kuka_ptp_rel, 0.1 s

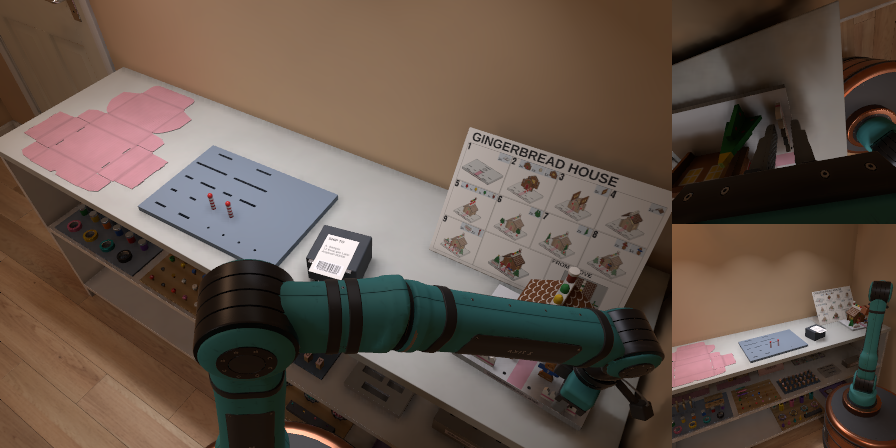R joints 69 2 111 6 74 -137, 280 -522 45, 5 13 -99, -91 40 0, 20. Camera -227 -277 959, 66 21 -72, 25 -97 -5

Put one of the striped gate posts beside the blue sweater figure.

PTP_REL {A1 -0.35, A2 -0.73, A3 -0.81, A4 0.00, A5 1.50, A6 0.50}
